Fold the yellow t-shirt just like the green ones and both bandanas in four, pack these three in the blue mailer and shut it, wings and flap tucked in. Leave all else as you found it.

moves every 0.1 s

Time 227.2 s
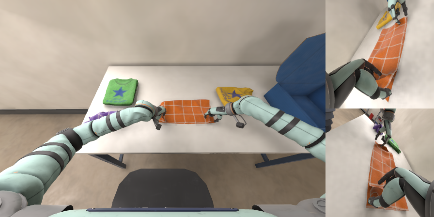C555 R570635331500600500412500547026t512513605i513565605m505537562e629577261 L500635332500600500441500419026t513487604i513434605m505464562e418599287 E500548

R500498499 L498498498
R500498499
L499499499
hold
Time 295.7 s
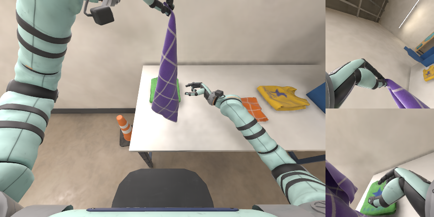C555 R534597352405526517517500598025t513513605i513565605m506537562e608605260 L506518339561571536439571464000t512466605i514455606m505462553e414555306 E500548

hold
hold
hold
hold
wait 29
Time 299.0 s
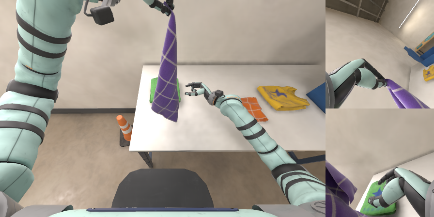C555 R534597352405526517517500598025t513513605i513565605m506537562e608605260 L506518339561571536439571464000t512466605i514455606m505462553e414555306 E500548

hold
hold
hold
hold
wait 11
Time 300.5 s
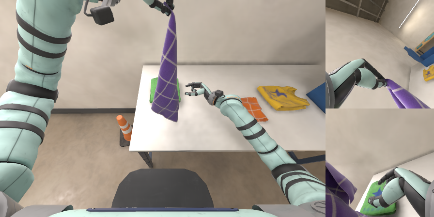C555 R534597352405526517517500598025t513513605i513565605m506537562e608605260 L506518339561571536439571464000t512466605i514455606m505462553e414555306 E500548

hold
hold
hold
hold
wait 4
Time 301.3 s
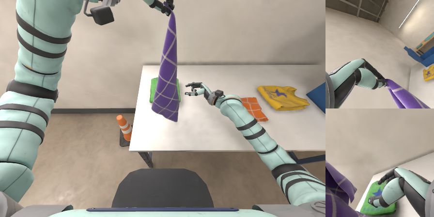C555 R534597352405526517517500598025t513513605i513565605m506537562e608605260 L506518339561571536439571464000t512466605i514455606m505462553e414555306 E500548

hold
hold
hold
hold
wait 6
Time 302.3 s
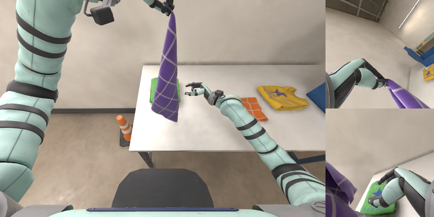C555 R534597352405526517517500598025t513513605i513565605m506537562e608605260 L506518339561571536439571464000t512466605i514455606m505462553e414555306 E500548

hold
hold
hold
hold
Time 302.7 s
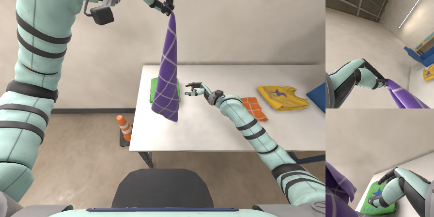C555 R534597352405526517517500598025t513513605i513565605m506537562e608605260 L506518339561571536439571464000t512466605i514455606m505462553e414555306 E500548

hold
hold
hold
hold
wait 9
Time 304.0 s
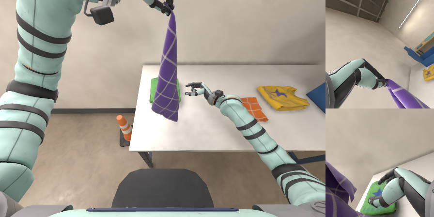C555 R534597352405526517517500598025t513513605i513565605m506537562e608605260 L506518339561571536439571464000t512466605i514455606m505462553e414555306 E500548

hold
hold
hold
hold
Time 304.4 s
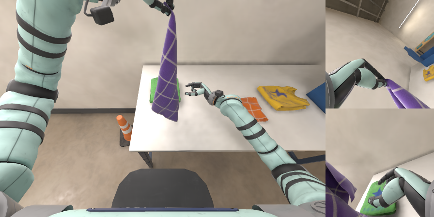C555 R534597352405526517517500598025t513513605i513565605m506537562e608605260 L506518339561571536439571464000t512466605i514455606m505462553e414555306 E500548

hold
hold
hold
hold
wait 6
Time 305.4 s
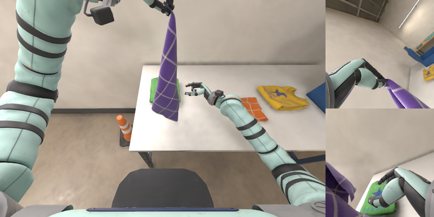C555 R534597352405526517517500598025t513513605i513565605m506537562e608605260 L506518339561571536439571464000t512466605i514455606m505462553e414555306 E500548

hold
hold
hold
hold
hold
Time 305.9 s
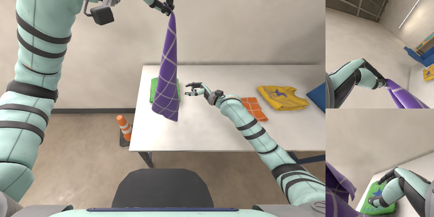C555 R534597352405526517517500598025t513513605i513565605m506537562e608605260 L506518339561571536439571464000t512466605i514455606m505462553e414555306 E500548

hold
hold
hold
hold
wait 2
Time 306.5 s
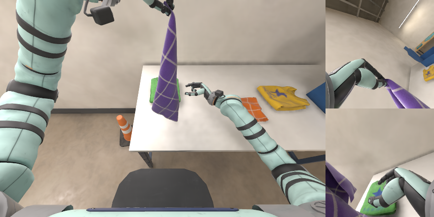C555 R534597352405526517517500598025t513513605i513565605m506537562e608605260 L506518339561571536439571464000t512466605i514455606m505462553e414555306 E500548

hold
hold
hold
hold
hold
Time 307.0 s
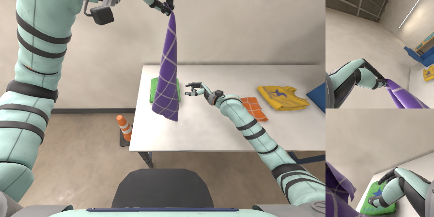C555 R534597352405526517517500598025t513513605i513565605m506537562e608605260 L506518339561571536439571464000t512466605i514455606m505462553e414555306 E500548

hold
hold
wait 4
R499498498
R496497498
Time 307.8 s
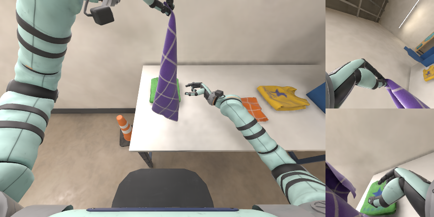C555 R534597351405526517517500598025t513513605i513565605m506537562e608605260 L506518339561571536439571464000t512466605i514455606m505462553e414555306 E500548

R492496498500501501500
R487495497501502502500
R484494497501503502500
R482493497501503502500
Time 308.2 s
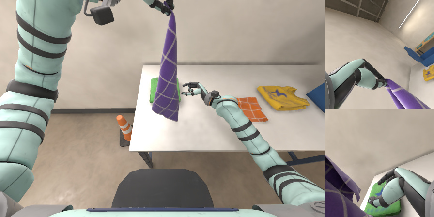C555 R529596351405524520520500598025t513513605i513565605m506537562e602610260 L506518339561571536439571464000t512466605i514455606m505462553e414555306 E500548

R483493497500503502500
R486495497500503502500
R490496497
R495497498
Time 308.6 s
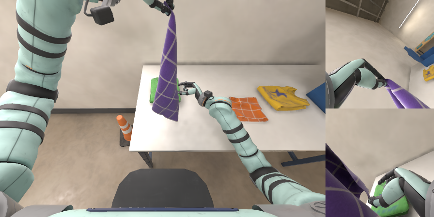C555 R523594350405521523524500597025t513513605i513565605m506537562e594614259 L506518339561571536439571464000t512466605i514455606m505462553e415555306 E500548

hold
hold
hold
hold
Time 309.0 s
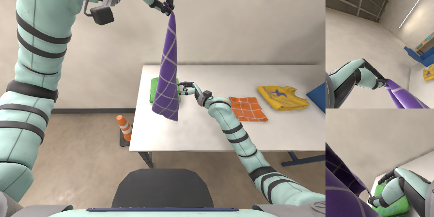C555 R522594350405521523524500597025t513513605i513565605m506537562e594615259 L506518339561571536439571464000t512466605i514455606m505462553e414555306 E500548

hold
hold
hold
hold
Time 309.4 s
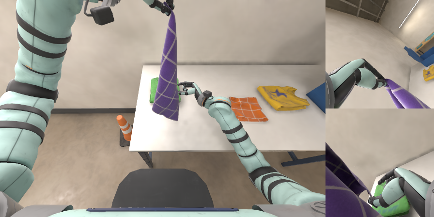C555 R522594350405521523524500597025t513513605i513565605m506537562e594615259 L506518339561571536439571464000t512466605i514455606m505462553e414555306 E500548

hold
hold
hold
hold
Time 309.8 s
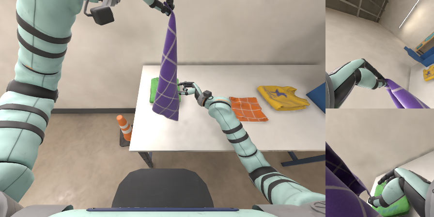C555 R522594350405521523524500597025t513513605i513565605m506537562e594615259 L506518339561571536439571464000t512466605i514455606m505462553e414555306 E500548

hold
hold
hold
hold
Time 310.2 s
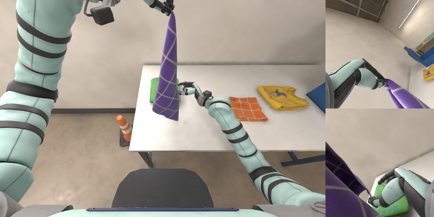C555 R522594350405521523524500597025t513513605i513565605m506537562e594615259 L506518339561571536439571464000t512466605i514455606m505462553e414555306 E500548

hold
hold
hold
hold
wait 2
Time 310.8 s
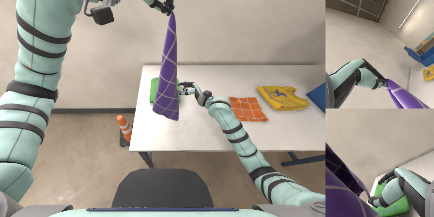C555 R522594350405521523524500597025t513513605i513565605m506537562e594615259 L506518339561571536439571464000t512466605i514455606m505462553e414555306 E500548

hold
hold
hold
hold
hold
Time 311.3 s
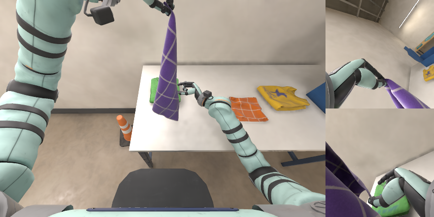C555 R522594350405521523524500597025t513513605i513565605m506537562e594615259 L506518339561571536439571464000t512466605i514455606m505462553e414555306 E500548

hold
hold
hold
hold
hold
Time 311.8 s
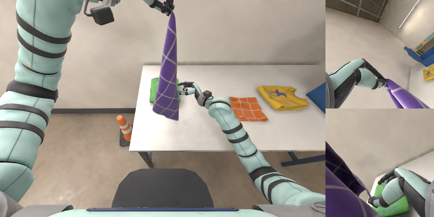C555 R522594350405521523524500597025t513513605i513565605m506537562e594615259 L506518339561571536439571464000t512466605i514455606m505462553e414555306 E500548

hold
hold
hold
hold
